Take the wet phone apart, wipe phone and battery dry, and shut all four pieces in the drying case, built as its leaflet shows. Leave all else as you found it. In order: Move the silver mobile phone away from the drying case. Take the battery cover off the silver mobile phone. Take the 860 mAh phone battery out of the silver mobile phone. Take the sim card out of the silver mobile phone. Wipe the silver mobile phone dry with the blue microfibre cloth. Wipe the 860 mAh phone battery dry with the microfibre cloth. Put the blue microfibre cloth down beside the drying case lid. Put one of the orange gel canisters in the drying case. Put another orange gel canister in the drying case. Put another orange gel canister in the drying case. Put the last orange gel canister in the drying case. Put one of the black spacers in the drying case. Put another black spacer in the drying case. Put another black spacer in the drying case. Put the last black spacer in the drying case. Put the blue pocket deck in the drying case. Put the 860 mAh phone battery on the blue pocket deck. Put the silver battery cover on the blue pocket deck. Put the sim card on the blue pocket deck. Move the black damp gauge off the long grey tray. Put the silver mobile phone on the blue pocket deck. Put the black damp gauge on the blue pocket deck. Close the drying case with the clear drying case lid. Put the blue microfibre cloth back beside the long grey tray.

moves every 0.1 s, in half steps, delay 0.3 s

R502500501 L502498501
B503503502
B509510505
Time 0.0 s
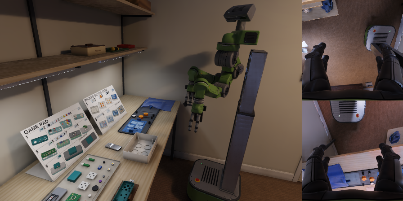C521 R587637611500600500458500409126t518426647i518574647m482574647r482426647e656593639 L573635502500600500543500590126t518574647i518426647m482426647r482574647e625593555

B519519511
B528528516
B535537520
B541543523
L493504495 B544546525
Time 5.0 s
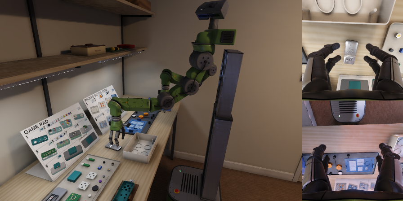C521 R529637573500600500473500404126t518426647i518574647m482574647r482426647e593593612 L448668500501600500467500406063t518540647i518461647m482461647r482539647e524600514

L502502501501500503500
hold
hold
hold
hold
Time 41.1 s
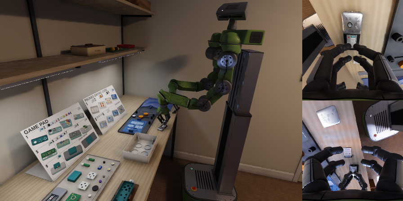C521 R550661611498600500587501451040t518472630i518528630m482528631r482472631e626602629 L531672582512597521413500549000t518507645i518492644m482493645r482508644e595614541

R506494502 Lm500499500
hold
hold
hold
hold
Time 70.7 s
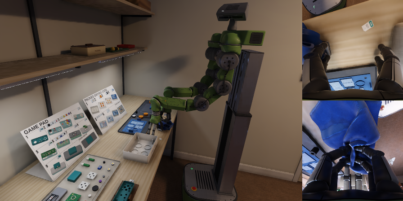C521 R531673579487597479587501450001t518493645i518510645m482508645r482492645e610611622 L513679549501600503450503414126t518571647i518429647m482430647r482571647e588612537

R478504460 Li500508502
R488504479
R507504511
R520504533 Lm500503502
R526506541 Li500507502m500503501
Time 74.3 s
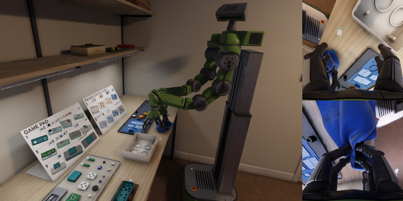C521 R523672567501600500587499450001t518493645i518510645m482508645r482492645e590601606 L507665539500600501402500481125t518571647i518430647m482429647r482571647e584610534

L488484479498552499500
L492488487500538500500
L496490492500524500500
L501494496500512500500
L502496501
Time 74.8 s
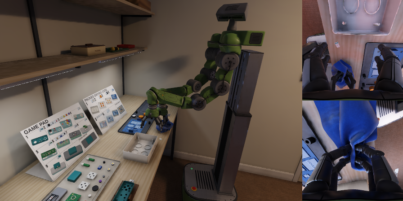C521 R524673568501600500587500450001t518493645i518510645m482508645r482492645e590601607 L504660533500600500406500535125t518571647i518430647m482429647r482571647e581609533

hold
hold
hold
hold
hold
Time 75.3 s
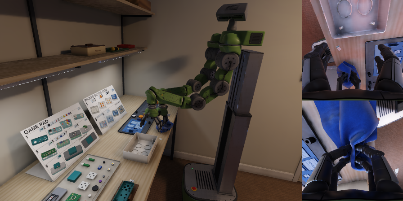C521 R524673568501600500587500450001t518493645i518510645m482508645r482492645e590601607 L504659532500600501409500542125t518571647i518430647m482429647r482571647e580608532

L503498503
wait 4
R502500501
R501502498
R498502495
R496502494
R501500498
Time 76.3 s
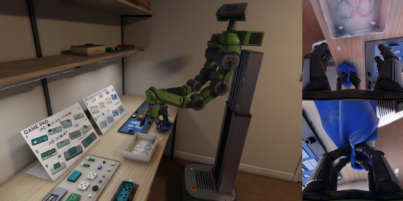C521 R524673567501600500587500450001t518493645i518510645m482508645r482492645e590601606 L504659533500600501409500542125t518571647i518430647m482429647r482571647e580608532

R507500509
R512502519
R515502524
R511500517
R502500501
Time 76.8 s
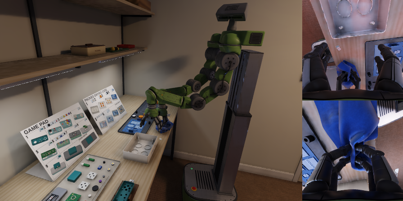C521 R524673567500600500587500450001t518493645i518510645m482508645r482492645e590602607 L504659532500600501409500542125t518571647i518430647m482429647r482571647e580608532

R493500485
R490502480
R494502487
R504500506
R512498519
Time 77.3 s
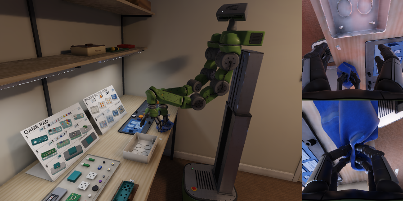C521 R524673568501600500587499450001t518493645i518510645m482508645r482492645e589601606 L504659533500600501409500542125t518571647i518430647m482429647r482571647e580608532

R515500523
R511502517
R502502501
R492500487
R490500480
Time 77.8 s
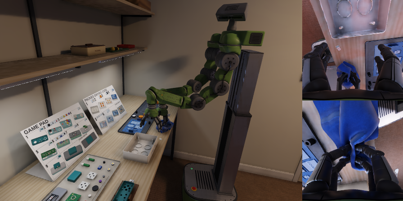C521 R525673569500600500587500450001t518493645i518510645m482508645r482492645e592603608 L504659533500600501409500542125t518571647i518430647m482429647r482571647e580608532

R493500485
R500500500
R508500513
R511500517
R510502514
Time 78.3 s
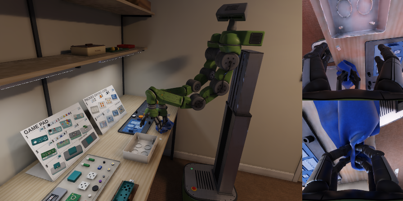C521 R523673566501600500587499450001t518493645i518510645m482508645r482492645e589601606 L504659533500600501409500542125t518571647i518430647m482429647r482571647e580608532

hold
hold
hold
R503500503
hold
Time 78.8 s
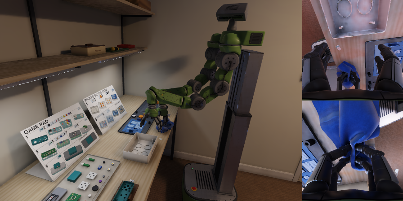C521 R524674569500600500587500450001t518493645i518510645m482508645r482492645e591602607 L504659533500600501409500542125t518571647i518430647m482429647r482571647e580608532

hold
hold
hold
R501470503
R501438503
R503410503
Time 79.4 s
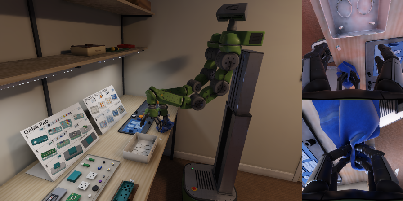C521 R525673569500600500587500450001t518493645i518510645m482508645r482492645e591602607 L504659533500600501409500542125t518571647i518430647m482429647r482571647e580608532

R505396508499500502500
R509388516492500516500
R513386524485500531500
R518384532481500540500
R520384539481500542500
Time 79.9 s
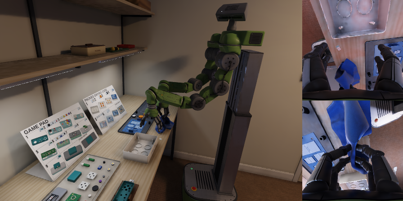C521 R525651570495600497587503450001t518493645i518510645m482508645r482492645e595599610 L504659533500600501409500542125t518571647i518430647m482429647r482571647e580608532

R522394551483502543500
R524408562486502540500
R532436577494502528500
R534460589503502516500
R533478586507502509500
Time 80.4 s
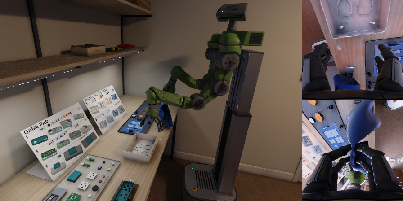C521 R529624581460590482581526447001t518493645i518509644m482508644r482492645e615604623 L504659533500600501409500542125t518571647i518430647m482429647r482571647e580608532

R530488577508502507500e551494523
R524492558 Le499504502
R515494540503502503500
R508498520504502501500
hold
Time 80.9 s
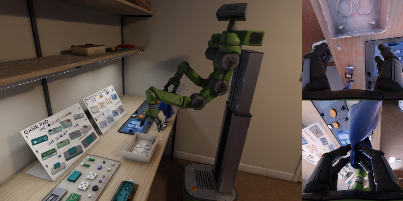C521 R537618601451586485578535448001t518493645i518509644m482508644r482492645e630604630 L504659533500600501409500542125t518571647i518430647m482429647r482571647e580608532

hold
hold
hold
R504498501
L502498501
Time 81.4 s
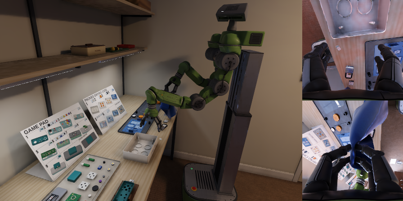C521 R537618604451586487577536448001t518493645i518509644m482508644r482492645e631605630 L504659533500600501409500542125t518571647i518430647m482429647r482571647e580609532

R503498503
hold
hold
hold
hold
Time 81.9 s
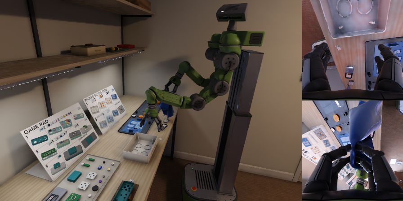C521 R537618604451586487577536447001t518493645i518509644m482508644r482492645e631605631 L504659533500600501409500542125t518571647i518430647m482429647r482571647e580609532

hold
hold
hold
hold
hold
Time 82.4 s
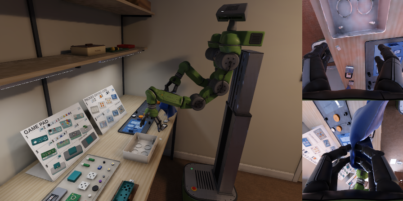C521 R537618604451586487577536447001t518493645i518509644m482508644r482492645e631605631 L504659533500600501409500542125t518571647i518430647m482429647r482571647e580609532

hold
hold
hold
hold
hold
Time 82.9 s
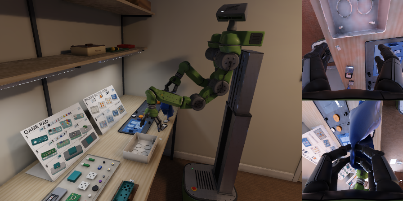C521 R537618604451586487577536447001t518493645i518509644m482508644r482492645e631605631 L504659533500600501409500542125t518571647i518430647m482429647r482571647e580609532

hold
hold
hold
hold
hold
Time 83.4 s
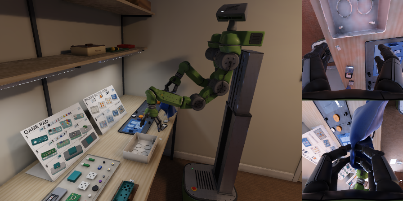C521 R537618604451586487577536447001t518493645i518509644m482508644r482492645e631605631 L504659533500600501409500542125t518571647i518430647m482429647r482571647e580609532

hold
hold
hold
hold
hold
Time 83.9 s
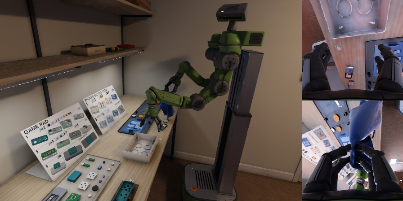C521 R537618604451586487577536447001t518493645i518509644m482508644r482492645e631605631 L504659533500600501409500542125t518571647i518430647m482429647r482571647e580609532

hold
hold
hold
hold
hold
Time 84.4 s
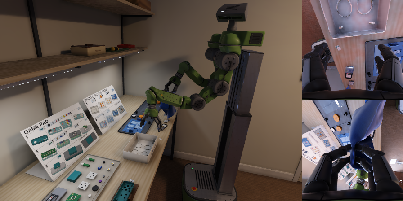C521 R537618604451586487577536447001t518493645i518509644m482508644r482492645e631605631 L504659533500600501409500542125t518571647i518430647m482429647r482571647e580609532

hold
hold
hold
hold
hold
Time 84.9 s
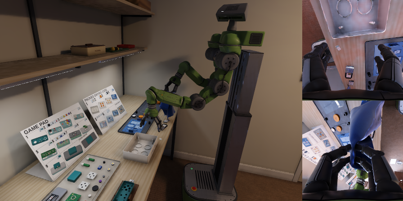C521 R537618604451586487577536447001t518493645i518509644m482508644r482492645e631605631 L504659533500600501409500542125t518571647i518430647m482429647r482571647e580609532

hold
hold
hold
hold
hold
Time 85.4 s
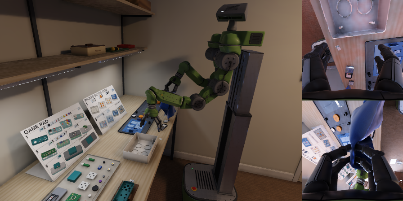C521 R537618604451586487577536447001t518493645i518509644m482508644r482492645e631605631 L504659533500600501409500542125t518571647i518430647m482429647r482571647e580609532

hold
hold
hold
hold
hold
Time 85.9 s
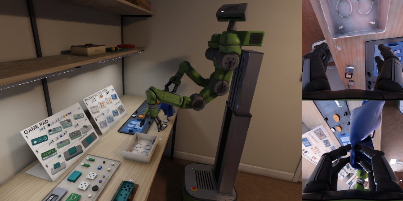C521 R537618604451586487577536447001t518493645i518509644m482508644r482492645e631605631 L504659533500600501409500542125t518571647i518430647m482429647r482571647e580609532

hold
hold
hold
hold
hold
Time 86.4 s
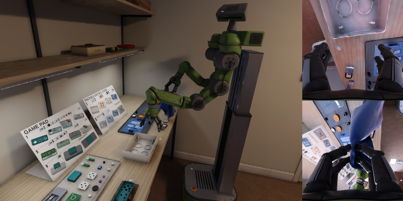C521 R537618604451586487577536447001t518493645i518509644m482508644r482492645e631605631 L504659533500600501409500542125t518571647i518430647m482429647r482571647e580609532

hold
hold
hold
hold
hold
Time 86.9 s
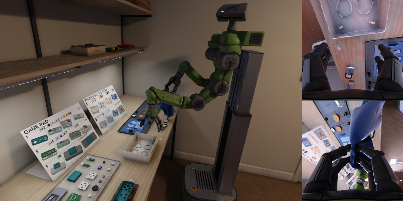C521 R537618604451586487577536447001t518493645i518509644m482508644r482492645e631605631 L504659533500600501409500542125t518571647i518430647m482429647r482571647e580609532

hold
hold
hold
hold
hold
hold
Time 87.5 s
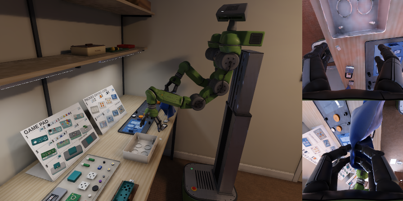C521 R537618604451586487577536447001t518493645i518509644m482508644r482492645e631605631 L504659533500600501409500542125t518571647i518430647m482429647r482571647e580609532

hold
hold
hold
hold
hold
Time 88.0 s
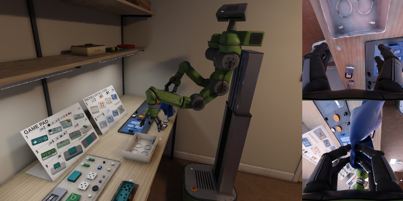C521 R537618604451586487577536447001t518493645i518509644m482508644r482492645e631605631 L504659533500600501409500542125t518571647i518430647m482429647r482571647e580609532

hold
hold
hold
hold
hold
hold
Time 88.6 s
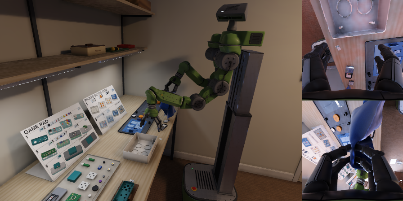C521 R537618604451586487577536447001t518493645i518509644m482508644r482492645e631605631 L504659533500600501409500542125t518571647i518430647m482429647r482571647e580609532

hold
hold
hold
hold
hold
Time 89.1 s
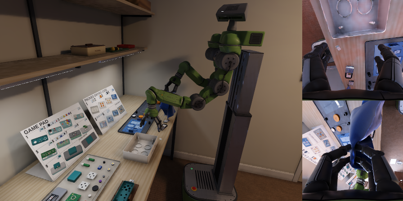C521 R537618604451586487577536447001t518493645i518509644m482508644r482492645e631605631 L504659533500600501409500542125t518571647i518430647m482429647r482571647e580609532

hold
hold
hold
hold
hold
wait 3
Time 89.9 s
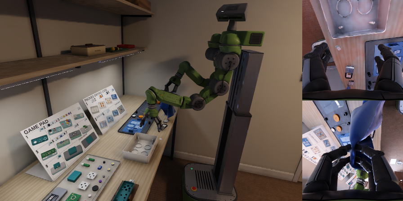C521 R537618604451586487577536447001t518493645i518509644m482508644r482492645e631605631 L504659533500600501409500542125t518571647i518430647m482429647r482571647e580609532

hold
hold
hold
hold
hold
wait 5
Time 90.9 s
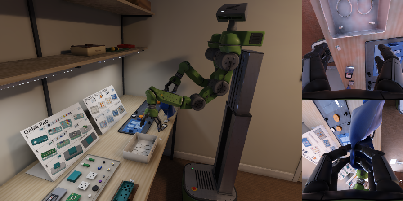C521 R537618604451586487577536447001t518493645i518509644m482508644r482492645e631605631 L504659533500600501409500542125t518571647i518430647m482429647r482571647e580609532

hold
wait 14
R502524501500502494500
R502552501503502486500
R501572498505502481500
R501580498506504477500
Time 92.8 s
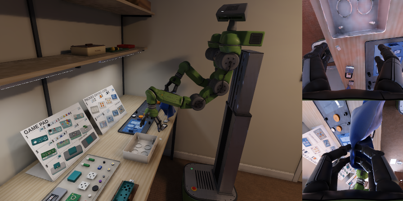C521 R537619604452587487577535447001t518493645i518509644m482508644r482492645e631605630 L504659533500600501409500542125t518571647i518430647m482429647r482571647e580609532

R501586498505504474500
R500586500505504474500e473502492
R500586500506504477500e471500492
R501586498506504477500
R501588498504504476500
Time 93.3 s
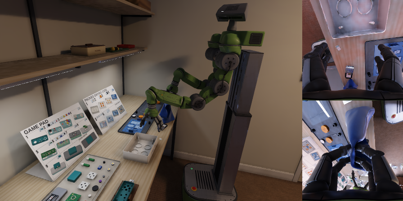C521 R537641604472596493582520446001t518493645i518509644m482508644r482492645e625606629 L504659533500600501409500542125t518571647i518430647m482429647r482571647e580609532

R498586499504504476500
R500584500506504477500
R500578500506502479500
R500560500503502486500
R502540501
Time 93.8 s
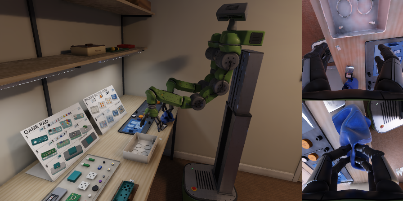C521 R537665604494600499583505444001t518493645i518509644m482508644r482492645e615608626 L504659533500600501409500542125t518571647i518430647m482429647r482571647e580608532

R504524501
R506518502
Rr500537473
hold
hold
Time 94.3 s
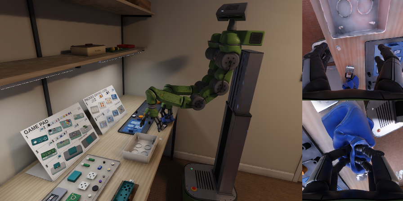C521 R537674603499600500582501443001t518493645i518509644m482508644r482492644e611609625 L504659533500600501409500542125t518571647i518430647m482429647r482571647e580608532

hold
R504508499
R503506492
R501504485
R500502483
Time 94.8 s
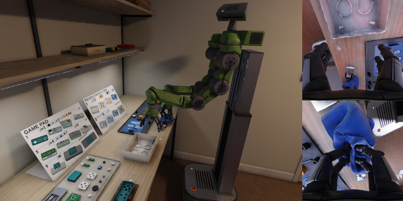C521 R537674603499600500582501443001t518493645i518509644m482508644r482492644e611610625 L504659533500600501409500542125t518571647i518430647m482429647r482571647e580608532

R503502491
R509504512
R511502527
R514502533
R511504523
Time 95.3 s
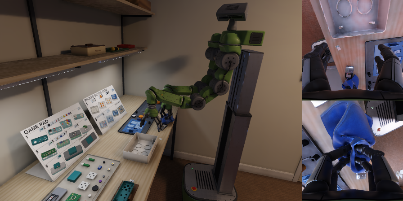C521 R536674602499600500582501443001t518493645i518509644m482508644r482492644e611609624 L504659533500600501409500542125t518571647i518430647m482429647r482571647e580608532

R503502499
R497502478
R494502468
R497502478
R505502504
